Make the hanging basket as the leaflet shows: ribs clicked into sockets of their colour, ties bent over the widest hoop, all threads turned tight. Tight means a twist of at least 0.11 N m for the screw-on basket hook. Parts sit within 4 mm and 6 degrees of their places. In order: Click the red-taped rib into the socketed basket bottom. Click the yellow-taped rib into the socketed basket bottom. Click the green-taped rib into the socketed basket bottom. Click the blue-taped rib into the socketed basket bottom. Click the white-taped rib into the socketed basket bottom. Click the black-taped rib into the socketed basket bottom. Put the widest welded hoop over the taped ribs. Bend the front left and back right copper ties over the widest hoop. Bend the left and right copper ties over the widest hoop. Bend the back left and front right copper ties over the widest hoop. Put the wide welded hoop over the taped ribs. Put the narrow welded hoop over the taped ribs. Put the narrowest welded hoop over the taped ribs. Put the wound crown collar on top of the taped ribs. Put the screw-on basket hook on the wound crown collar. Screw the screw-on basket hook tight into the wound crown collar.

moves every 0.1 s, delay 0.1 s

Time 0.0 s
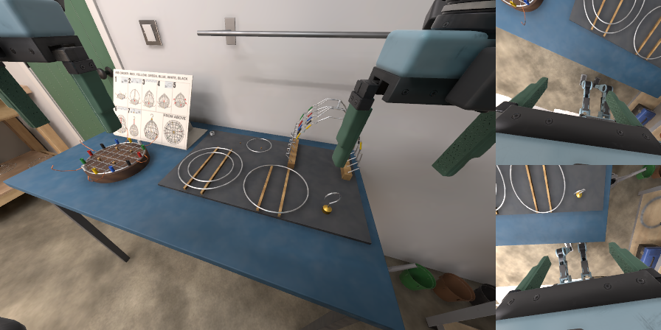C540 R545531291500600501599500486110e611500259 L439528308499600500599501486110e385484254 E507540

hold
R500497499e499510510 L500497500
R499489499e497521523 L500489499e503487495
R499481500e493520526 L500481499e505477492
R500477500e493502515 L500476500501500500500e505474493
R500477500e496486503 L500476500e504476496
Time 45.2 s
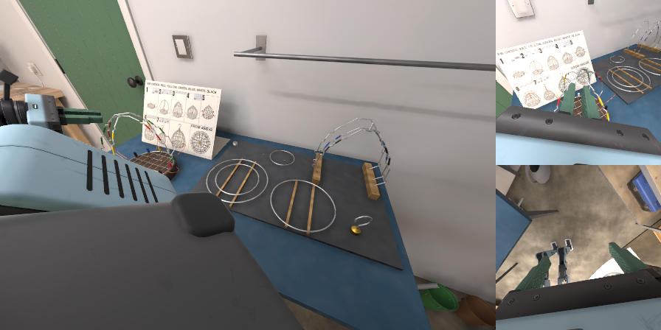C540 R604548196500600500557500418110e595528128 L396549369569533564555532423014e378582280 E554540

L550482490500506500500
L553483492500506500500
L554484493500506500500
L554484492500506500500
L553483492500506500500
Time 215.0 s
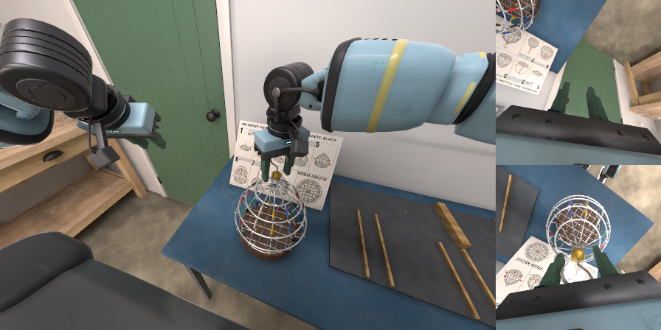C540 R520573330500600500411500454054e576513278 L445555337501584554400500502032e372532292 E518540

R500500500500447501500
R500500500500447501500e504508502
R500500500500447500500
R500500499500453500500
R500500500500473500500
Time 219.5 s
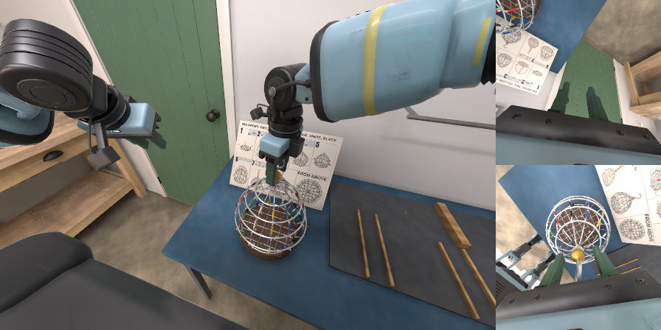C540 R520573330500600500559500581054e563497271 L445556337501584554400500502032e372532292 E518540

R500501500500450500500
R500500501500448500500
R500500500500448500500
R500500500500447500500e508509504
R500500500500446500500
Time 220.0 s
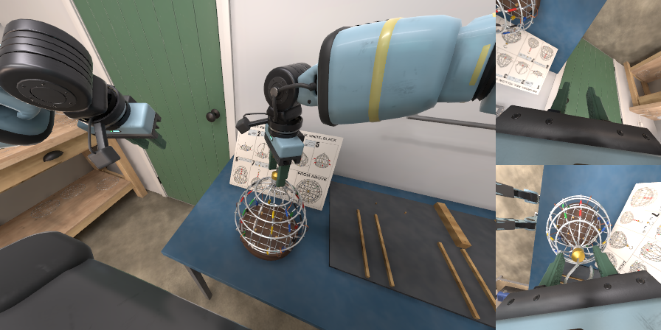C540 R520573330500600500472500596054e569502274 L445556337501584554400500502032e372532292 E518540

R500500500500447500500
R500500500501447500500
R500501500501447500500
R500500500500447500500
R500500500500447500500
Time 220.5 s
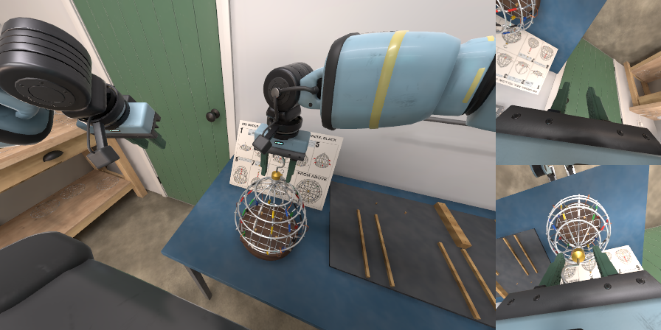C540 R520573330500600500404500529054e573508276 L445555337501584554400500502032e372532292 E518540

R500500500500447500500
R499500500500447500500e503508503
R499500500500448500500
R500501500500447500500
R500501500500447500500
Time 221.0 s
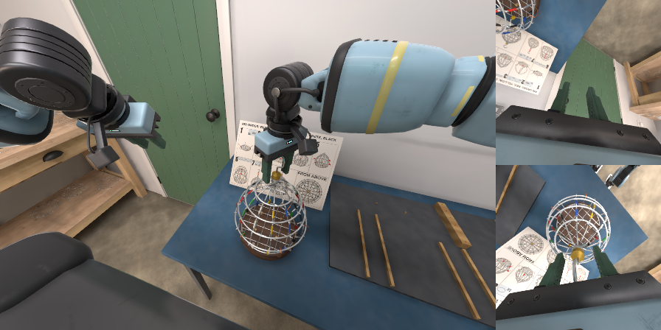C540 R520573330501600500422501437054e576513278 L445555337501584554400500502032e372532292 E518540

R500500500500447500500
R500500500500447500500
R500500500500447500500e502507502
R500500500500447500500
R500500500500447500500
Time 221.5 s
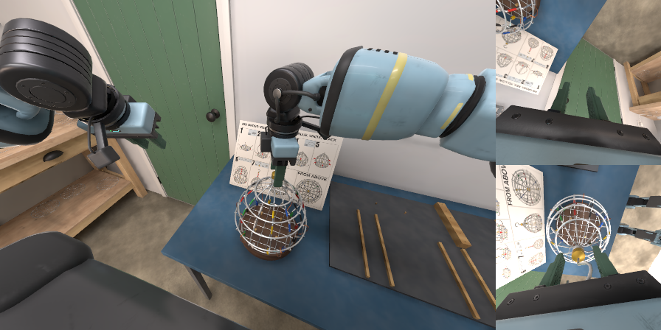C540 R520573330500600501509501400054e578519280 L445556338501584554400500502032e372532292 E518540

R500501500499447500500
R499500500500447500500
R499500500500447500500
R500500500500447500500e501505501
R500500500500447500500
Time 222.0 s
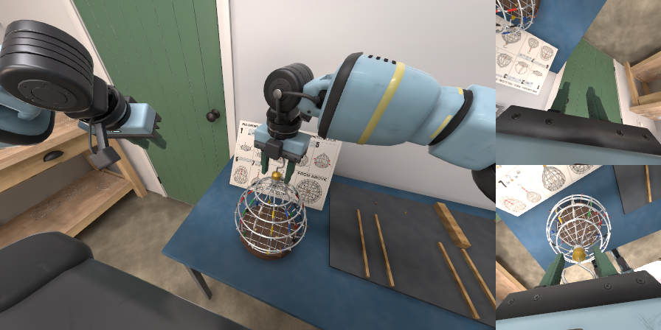C540 R520573331500600500588500452054e579524281 L445556338501584554400500502032e372532292 E518540

R500500500500447500500
R500500500500447500500
R500500500500447500500
R500500500500462500500
R500500500500484500500
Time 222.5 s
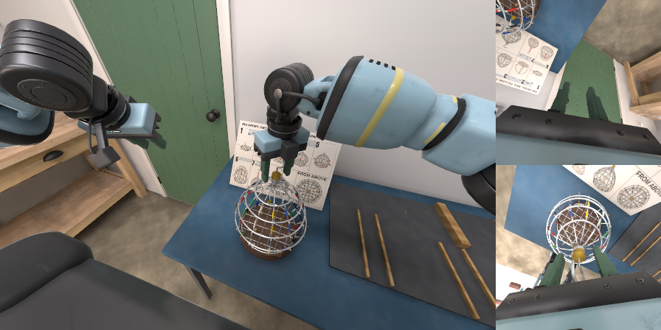C540 R520573330500600500590500544054e579527282 L445556337501584554400500502032e372532292 E518540

R500500500500497500500
hold
R500500500500500500460
R500500500500500500460
R500500500500500500460
R500500500500500500466
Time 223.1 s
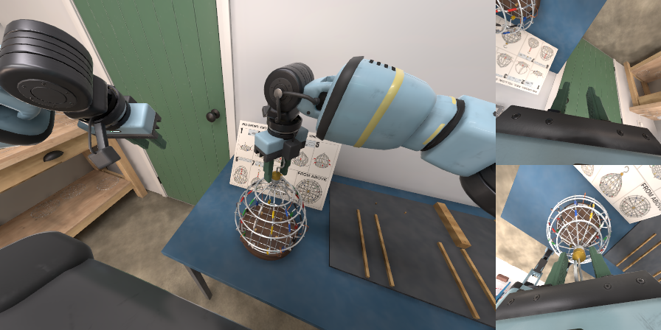C540 R520573330500600500586500550034e579527282 L445556337501584554400500502032e372532292 E518540

hold
hold
R499500499500501500500
R499500500500516500500
R499500500500537500500e499494499
R499500499500549500500
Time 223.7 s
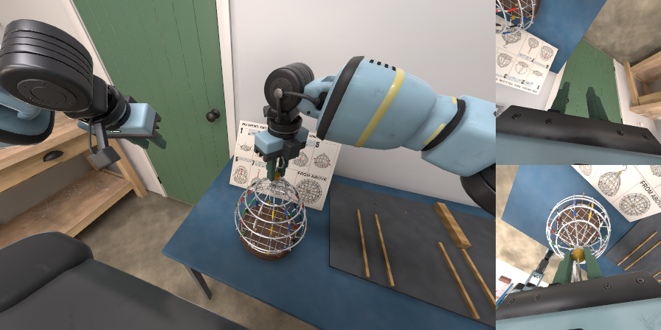C540 R520573330500600500590500543023e579527282 L445556337501584554400500502032e372532292 E518540

R499500499500552500500
R499500500499553500500
R499500500499553500500e498492498
R499500499500553500500
R499501499500553500500
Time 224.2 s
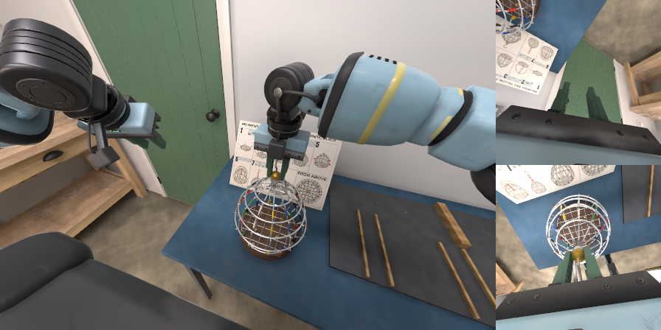C540 R520573330500600500587500451023e578523281 L445555337501584554400500502032e372532292 E518540

R499501500499553500500
R499501500499553500500e497491498
R499500500500553500500
R499501500500554500500
R499500500499553500500
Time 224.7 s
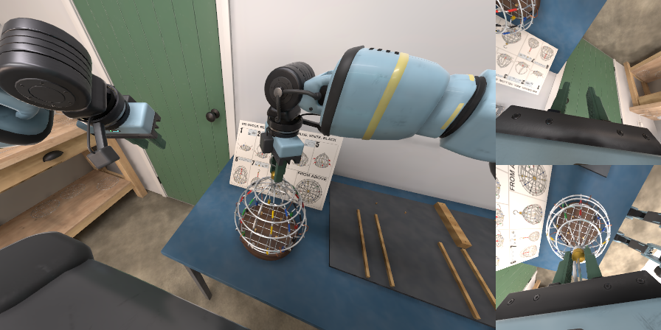C540 R520573330500600500508500400023e578519280 L445555337501584554400500502032e372532292 E518540

R499500500499553500500
R499500500499553500500
R499500500500553500500e495489498
R499501500500553500500
R500501501499553500500
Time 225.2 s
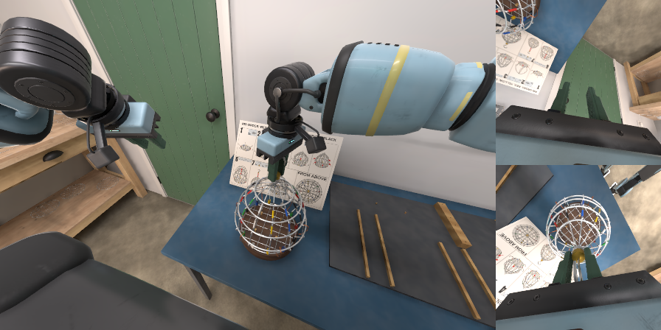C540 R520573330500600500422500438023e577514278 L445555337501584554400500502032e372532292 E518540

R500500501499553500500e493488496
R499500501500553500500
R500500501500553499500
R500500501500553499500
R500500501500554500500
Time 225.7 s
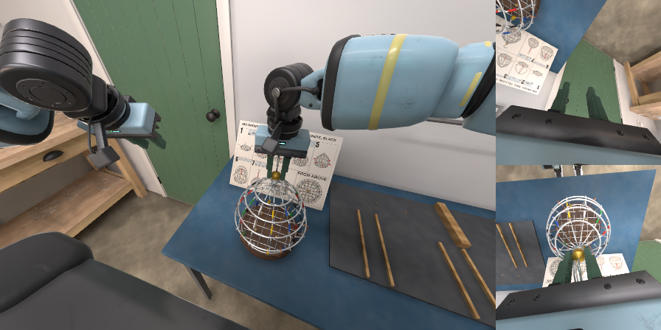C540 R520573330500600500405500530023e574508276 L445555337501584554400500502032e372532292 E518540

R500500501500553499500
R500500501500553499500
R501500501500553500500
R501500500500553500500e488487495
R501500500499553499500
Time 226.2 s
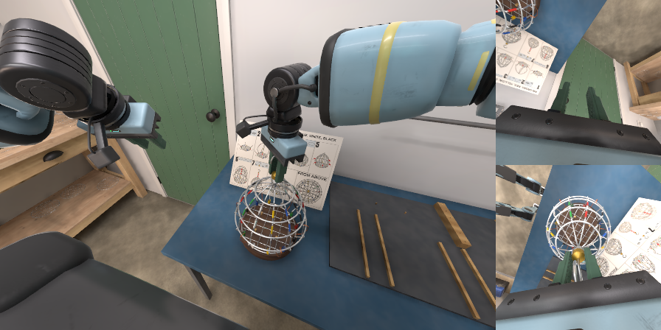C540 R520573330500600500473500596023e570503274 L445555337501584554400500502032e372532292 E518540

R501500500499553499500
R501500500500552500500
R501500500500538500500
hold
hold
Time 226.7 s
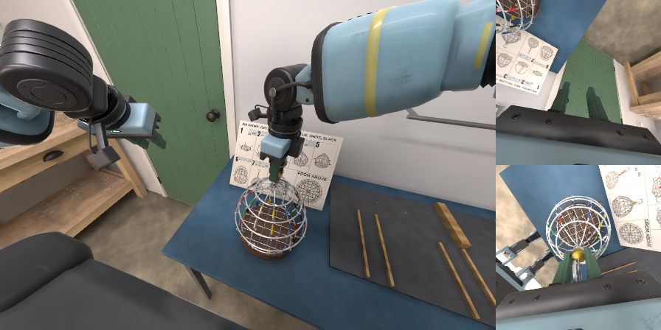C540 R520573330500600500558500581023e564497271 L445556337501584554400500502032e372532292 E518540

hold
R501500500500500499531
hold
R500500500
hold
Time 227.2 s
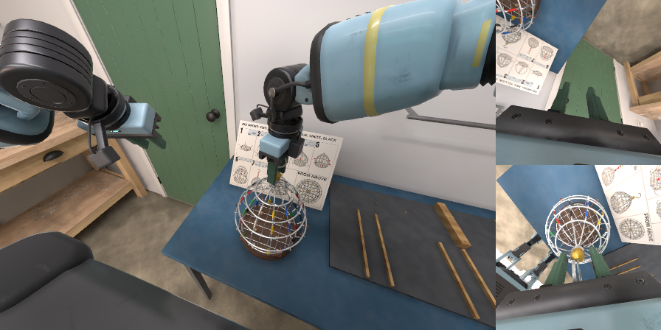C540 R520573330500600500561500580049e563497271 L445556337501584554400500502032e372532292 E518540

hold
hold
R500500500500494501500
R500500500500474501500
R500500500500456500500
R500500500500449500500
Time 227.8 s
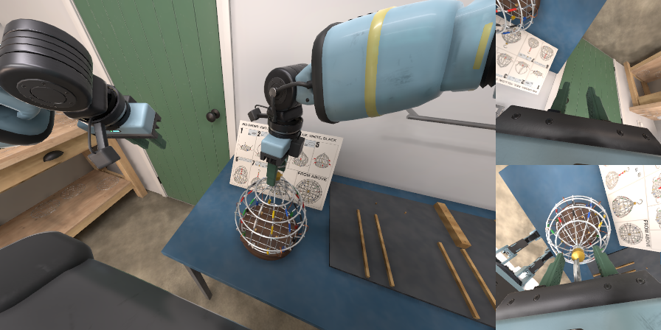C540 R520573330500600500547500588054e565498272 L445556337501584554400500502032e372532292 E518540

R500500500500448500500
R500500500500447500500
R500500500500447500500e507510505
R500501500500447500500
R500500500500447500500
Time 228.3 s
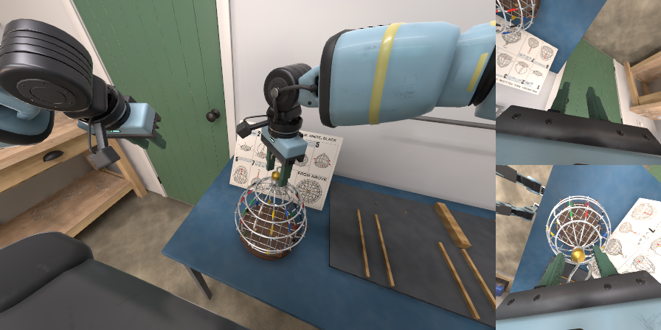C540 R520573330500600500454500589054e571504274 L445556337501584554400500502032e372532292 E518540

R500500500500447500500
R500500500500447500500
R500500500501447500500
R500500500501447501500
R499501500500447500500e504509503
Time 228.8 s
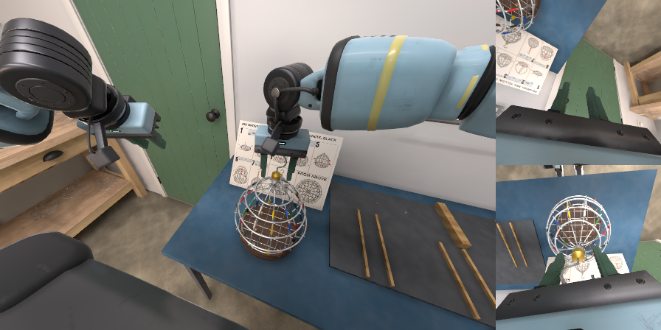C540 R520573330500600500400500501054e576512277 L445555337501584554400500502032e372532292 E518540

R499501500500447500500
R499500500500448500500
R500500500500448500500
R501500500500447500500
R501500500500447500500e502506502
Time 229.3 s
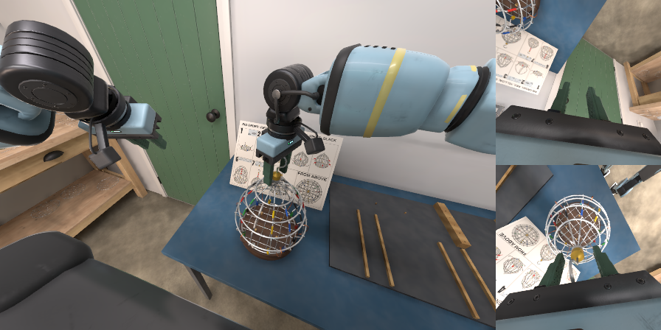C540 R520573330500600500435500424054e577516279 L445556338501584554400500502032e372532292 E518540

R500500500500447500500
R499499500500447500500
R499500500500447500500
R500501500500447500500
R500501500500447501500
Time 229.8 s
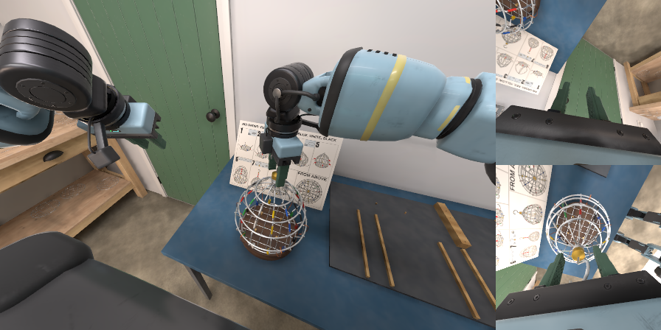C540 R520573330500600500528500404054e578520280 L445555337501584554400500502032e372532292 E518540

R500500499500448500500
R500500500500448500500e500504501
R500500500500447500500
R500500500500447500500
R500500500500447500500
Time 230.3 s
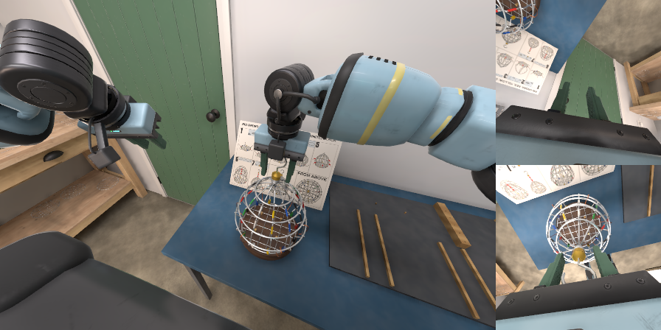C540 R520573330500600500595500469054e579524281 L445556338501584554400500502032e372532292 E518540

R500500500500447500500
R500500500500454500500
R499500500500473500500
R499500500500491500500
hold
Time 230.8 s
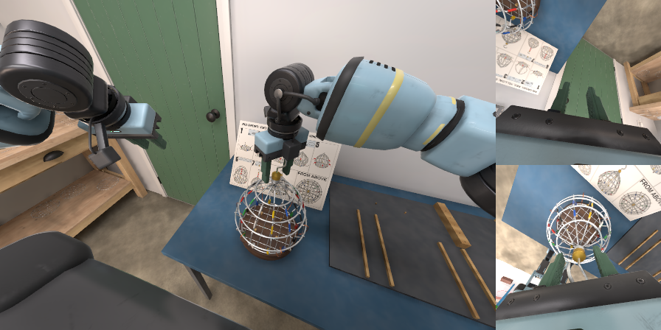C540 R520573330500600500588500548054e579527282 L445556338501584554400500502032e372532292 E518540

hold
R501501500500500500460
R501500500500500500460
R500500500500500500460
R500500500500501500462
hold
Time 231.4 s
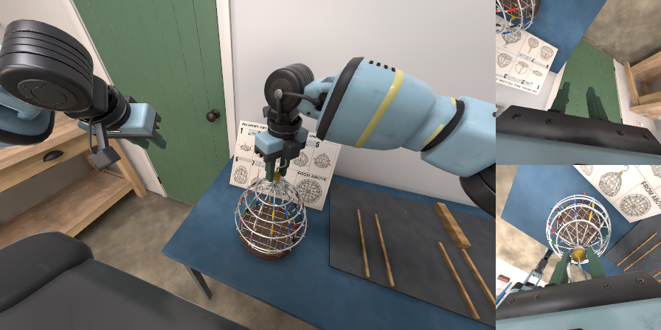C540 R520573330500600500587500549024e579527282 L445556338501584554400500502032e372532292 E518540

R499500499500500500500
R499500499500506500500
R499500500500525500500
R499500500500542500500e499493499
R499500500500549500500
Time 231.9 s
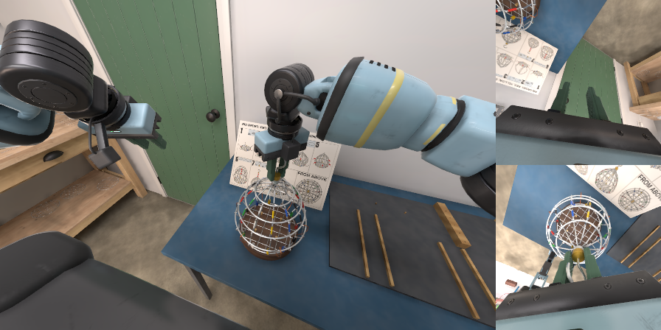C540 R520573330500600500594500534022e579527282 L445556338501584554400500502032e372532292 E518540

R499500500500550500500
R499500499500551500500
R499500499500551500500
R500500500499551500500e498492498
R499500500499552500500
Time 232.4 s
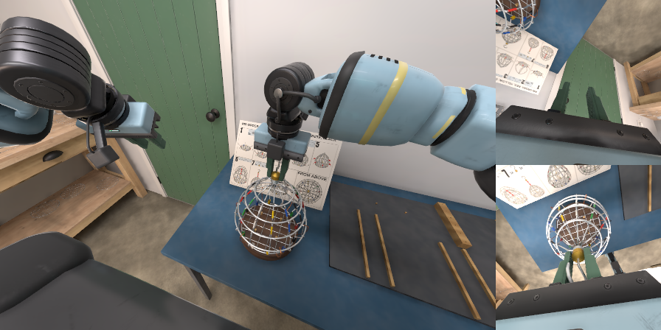C540 R520573330500600501584500446022e579523281 L445555337501584554400500502032e372532292 E518540

R499500500499551500500
R499500500499551500500
R499501500499551500500
R499501500499551500500e498491497
R500500499499551500500
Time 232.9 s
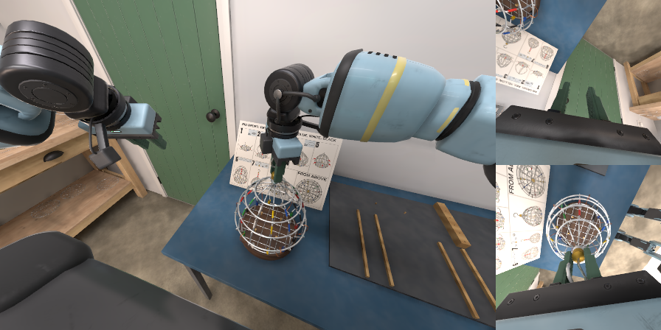C540 R520573331500600500495500400022e578519280 L445556338501584554400500502032e372532292 E518540

R500500500499551500500
R499500500499551500500
R499500500500551500500
R499500500500551500500e495490498
R500500500499545500500
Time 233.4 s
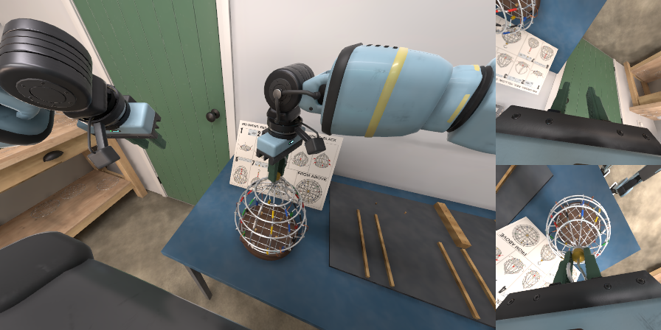C540 R520573330500600500422500438022e577515279 L445555337501584554400500502032e372532292 E518540

R500500500499525500500
R500500500500508500500
R499500500500501500500
hold
R500500500500503500500
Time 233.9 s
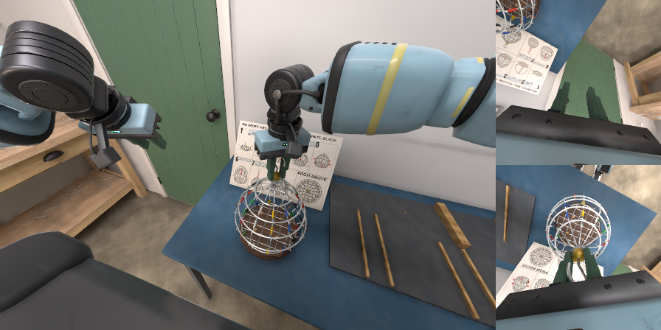C540 R520574330500600500403500475022e576513278 L445556338501584554400500502032e372532292 E518540

R500500500500512500500
R499500500500521500500
R499500500500524500500
R499500500500524500500e495494499
R499500500500525500500
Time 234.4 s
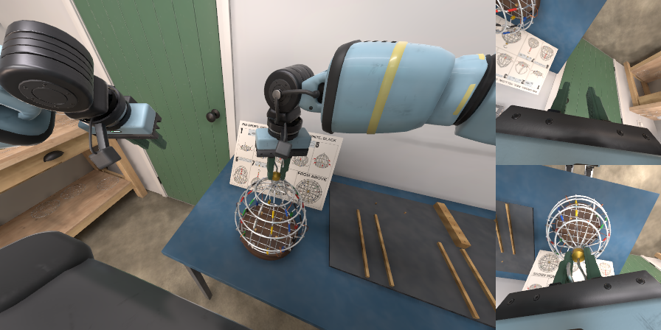C540 R520574330500600500400500500022e575512278 L445556338501584554400500502032e372532292 E518540

R499500501500525500500
R499500501500524500500
R499500500500521500500
R499500500500513500500
hold
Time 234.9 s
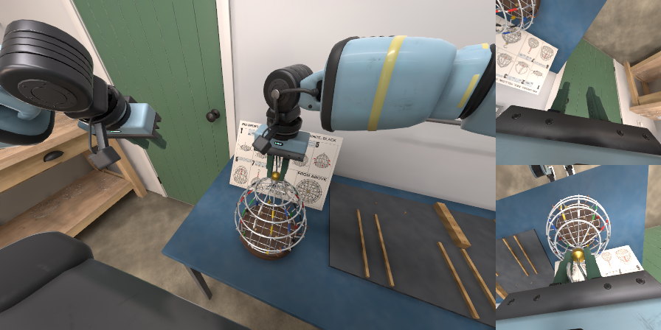C540 R520574330500600500409500542022e574509277 L445556338501584554400500502032e372532292 E518540

hold
R499500501500500500534
hold
R500500500
hold
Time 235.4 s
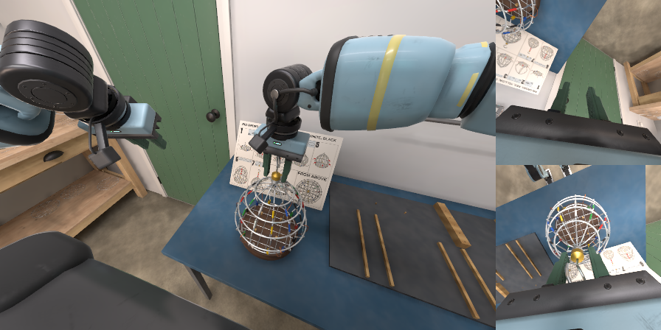C540 R519574331500600500411500546044e574509277 L445556338501584554400500502032e372532292 E518540

hold
R501491500
R500479500
R500466501
R500458501
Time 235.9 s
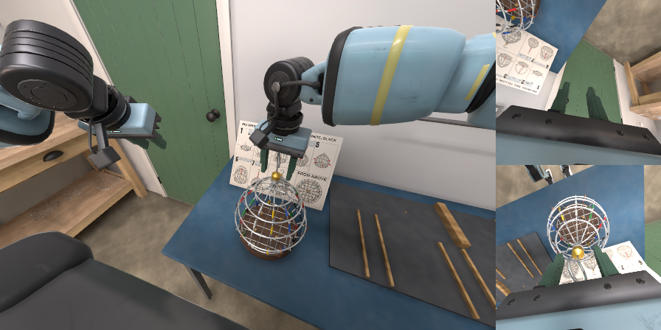C540 R520569330500600500411500546056e573507276 L445556338501584554400500502032e372532292 E518540

R503456498e494481490
R508459493
R517472485
R527488478
R529499477
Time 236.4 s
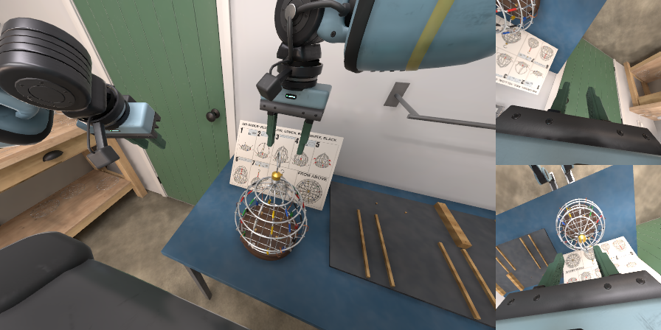C540 R523548327500600501411500546056e575498269 L445555337502584554400500502032e373532292 E518540

R524500481
R513500488
hold
R500500500
hold
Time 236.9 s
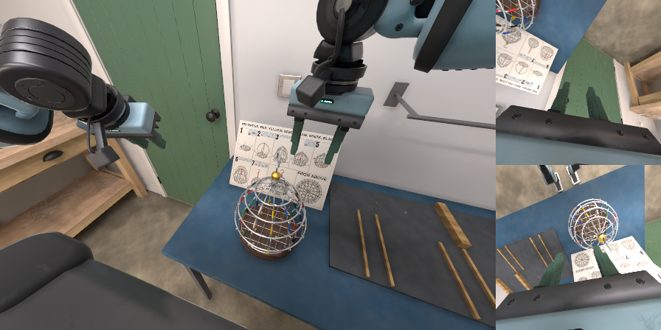C540 R533548319500600501411500546056e586495263 L445555337501584554400500502032e372532292 E518540

hold
hold
hold
hold
hold
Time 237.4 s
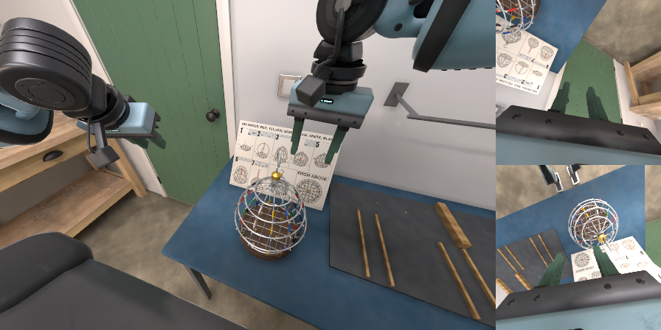C540 R533548319500600500411500546056e586495263 L445555337501584554400500502032e372532292 E518540

hold
hold
hold
hold
hold
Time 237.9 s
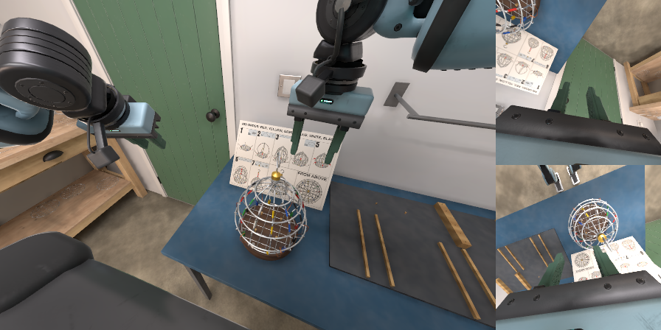C540 R533548319500600500411500546056e586495263 L445555337501584554400500502032e372532292 E518540

done
